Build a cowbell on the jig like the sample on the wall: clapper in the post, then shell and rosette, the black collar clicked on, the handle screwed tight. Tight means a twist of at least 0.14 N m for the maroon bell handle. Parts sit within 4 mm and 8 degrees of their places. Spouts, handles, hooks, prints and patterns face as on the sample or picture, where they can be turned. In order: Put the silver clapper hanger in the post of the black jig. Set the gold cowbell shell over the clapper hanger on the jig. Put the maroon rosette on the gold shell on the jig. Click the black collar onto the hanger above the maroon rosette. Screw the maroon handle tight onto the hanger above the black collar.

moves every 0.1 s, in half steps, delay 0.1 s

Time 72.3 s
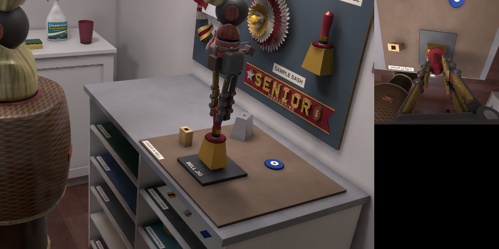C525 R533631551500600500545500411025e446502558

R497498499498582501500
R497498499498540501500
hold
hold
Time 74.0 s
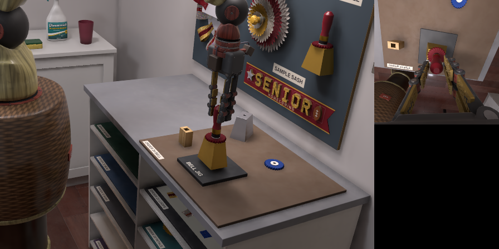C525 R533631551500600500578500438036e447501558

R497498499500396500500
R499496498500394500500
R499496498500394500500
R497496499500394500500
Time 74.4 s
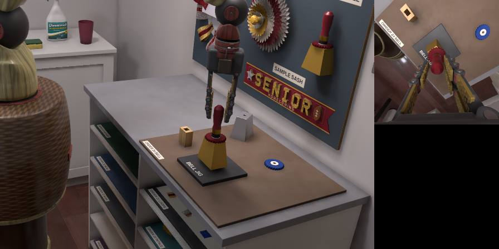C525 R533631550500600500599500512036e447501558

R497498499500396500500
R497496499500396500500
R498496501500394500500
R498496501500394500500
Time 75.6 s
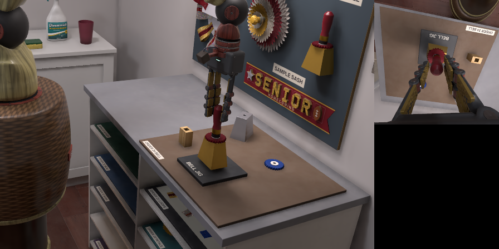C525 R533632551500600500421500561036e447501558

R499496498500394500500
R499496498500394500500
R497496499500394500500
R498496501500394500500
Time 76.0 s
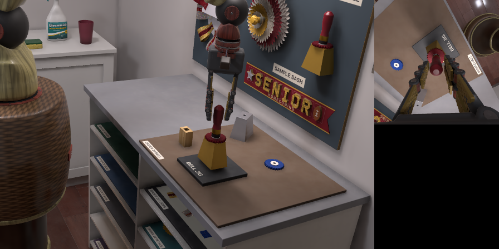C525 R533632550500600500401500486036e447501558

R498496501500396500500
R497498499500396500500
R497498499502394499500
R497496499502402499500
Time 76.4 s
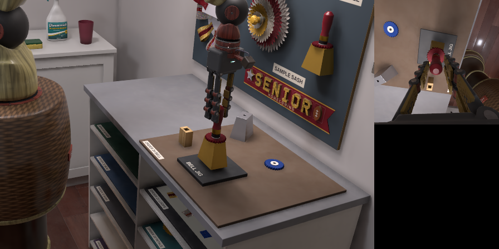C525 R533632551500600500440500420036e447501558

R499496498500438500500
hold
hold
R497496499
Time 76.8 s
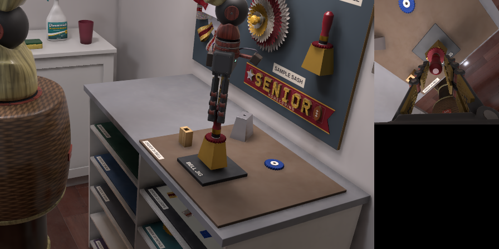C525 R533632551500600500474500404036e447501558

R497496499500500500464
hold
hold
hold
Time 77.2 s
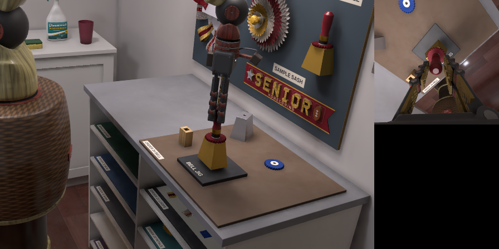C525 R533631551500600500474500404029e447501558

hold
hold
hold
hold
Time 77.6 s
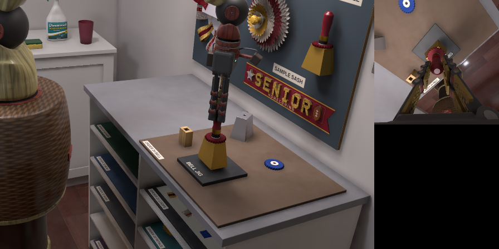C525 R533631551500600500474500404026e447501558

R497496499500508500500
R497496499500544500500
R497496499500582500500
R497496499500602500500
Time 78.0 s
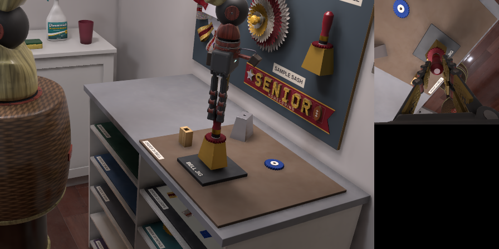C525 R533631551500600500445500417025e447501558

R497496499500606500500
R497496499500606500500
R499496498500606500500
R499496498500604500500
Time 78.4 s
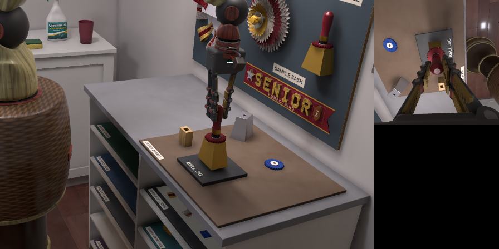C525 R533632551500600501402500481025e447501558

R499496498498604501500
R499496498497606499500
R497498499497606499500
R496496498499606498500
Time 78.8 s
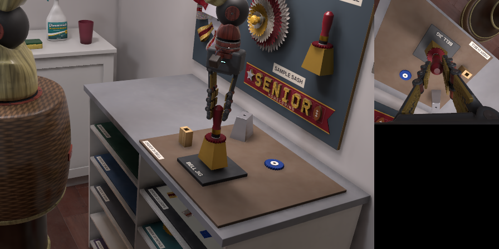C525 R533632551500600500417500556025e447502558

R498498497500606500500
R498498497500606500500
R498498497498604501500
R496498498498604501500
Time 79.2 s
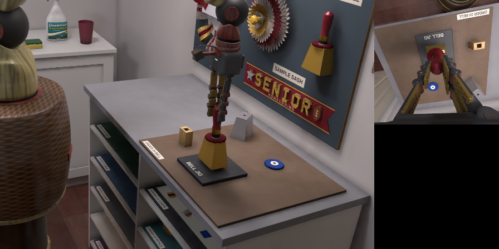C525 R533632551500600501481499598025e447502558

R496498498498606501500
R496498498497606499500
R496498498498606501500
R496498498498606501500
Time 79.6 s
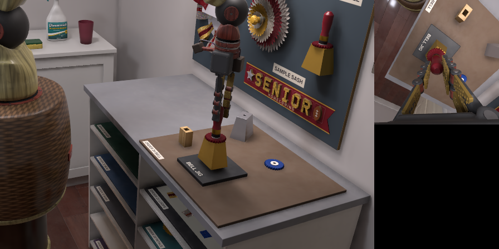C525 R533632551501600501557499582025e447501558

R495498496498606501500
R495498496498604501500
R495498496499604503500
R496498498499606503500
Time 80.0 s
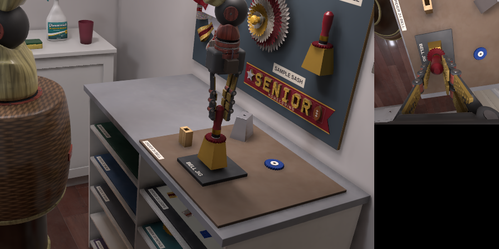C525 R533632551501600501598499518025e447501558

R494498499499606503500
R494498499498606501500
R494498499498606501500
R496498500499606503500
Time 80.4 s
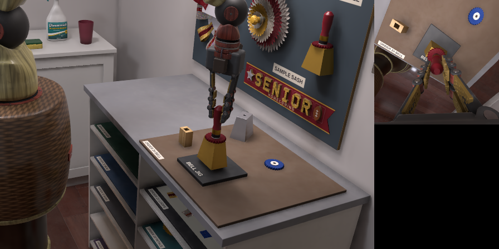C525 R533632550501600500582499442025e446501558

R497498499501604502500
R497498499501604502500
R497498499500598500500
R496498500500562500500
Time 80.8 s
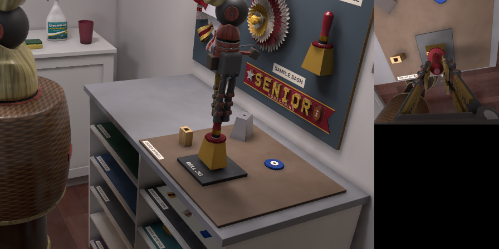C525 R533632550500600500519500402025e447502558

R497498499500524500500
hold
hold
R497498499500498500510
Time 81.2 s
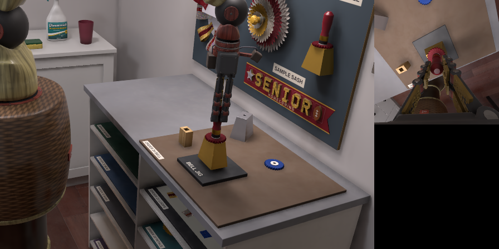C525 R533632551500600500508500400025e447502558

hold
R497498499500500500500
hold
hold
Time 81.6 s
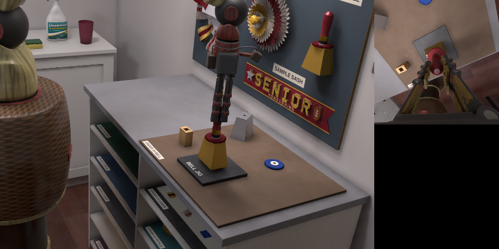C525 R533632551500600500509500400029e447502558

hold
R497496499500494500500
R497496499500462500500
R497496499500428500500
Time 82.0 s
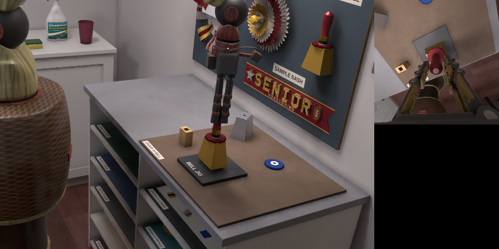C525 R532632551500600500520500402035e447502558

R499496498500412500500
R500496500500410500500
R497496499500410500500
R497496499500410500500
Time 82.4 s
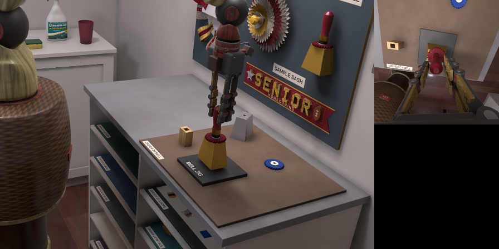C525 R533632551500600500577500436035e447502558

R497496499500410500500
R497498499500410500500
R497498499501410502500
R497496499501416502500
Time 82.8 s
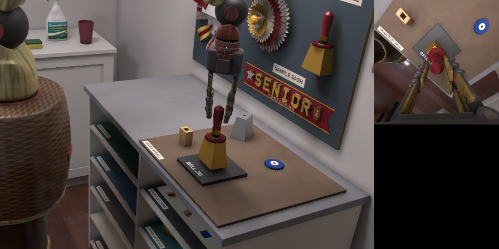C525 R532632551500600500600500498036e447502558

R499496498500448500500
R497498499502480499500
hold
hold
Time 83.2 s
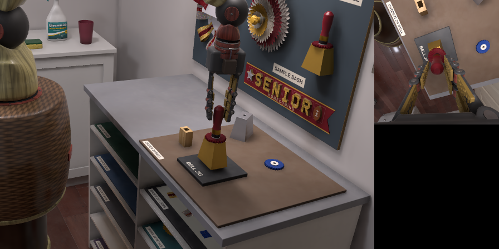C525 R533632551500600501598500522036e447502558

R499496498500502500464
hold
hold
hold
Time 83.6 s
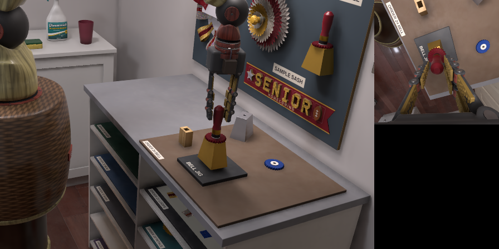C525 R533632550500600501598500521032e447502558

hold
hold
hold
hold
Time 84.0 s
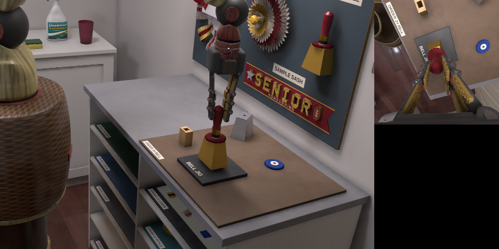C525 R533632550500600501598500521026e447502558

R498496501500506500500
R498498501500538500500
R497498499500572500500
R497498499499590498500
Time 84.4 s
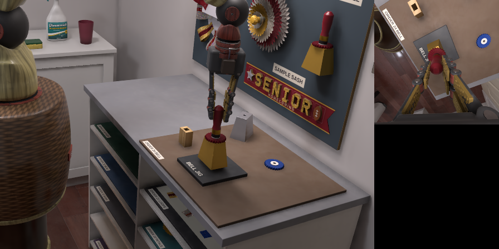C525 R533632551500600500600500494026e447502558

R497498499499590498500
R497498499500582500500
R499498498500570500500
R499498498500556500500
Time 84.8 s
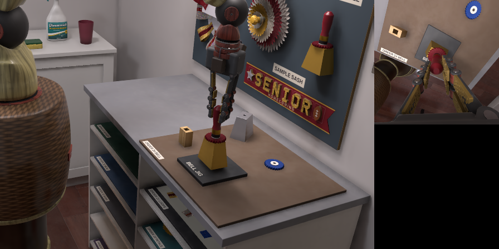C525 R533632551500600501578501438026e447502558

R499496498497544499500
R497496499497526499500
hold
hold
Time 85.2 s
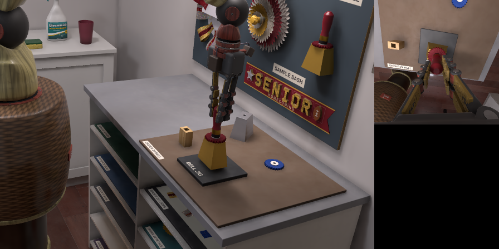C525 R532632551500600500564500423025e447502558

R499496498499500498534
hold
hold
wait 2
Re516500499
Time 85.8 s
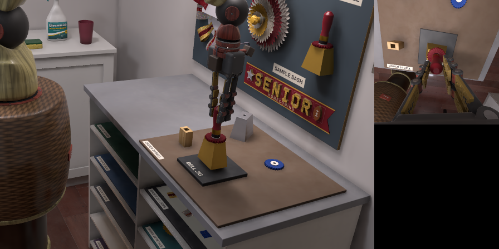C525 R533632551500600500564500423037e447502558

hold
R497498499
hold
hold
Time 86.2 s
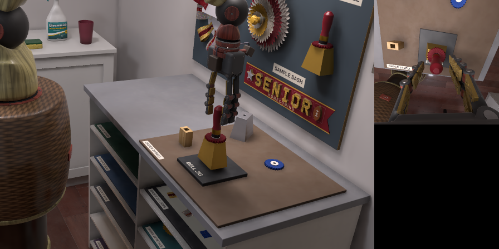C525 R533632551500600499564500423060e447501558

R497492499
R497476499
R497454499
R497432499
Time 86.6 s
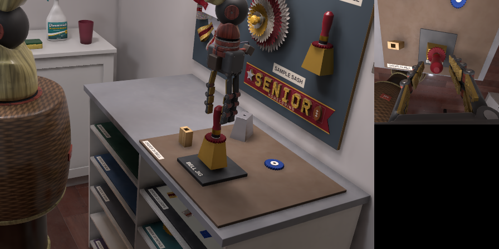C525 R533629551500600499564500423060e445499558

R499420498
R500432500
R500454500
R500476500
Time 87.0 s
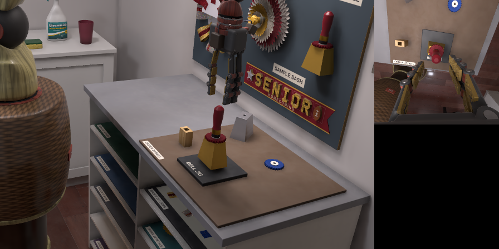C525 R532615551500600499564499423060e440495559

hold
hold
hold
hold
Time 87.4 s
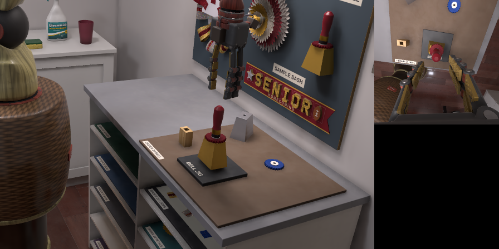C525 R533613551500600499564500423060e439495559

hold
hold
hold
hold
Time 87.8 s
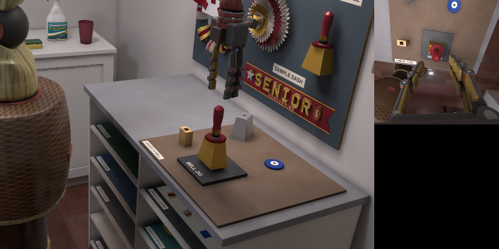C525 R533613551500600499564500423060e439495559

hold
hold
hold
hold
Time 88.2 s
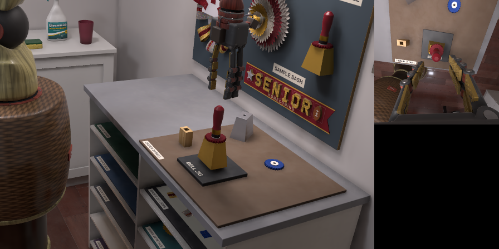C525 R533613551500600499564500423060e439495559

done
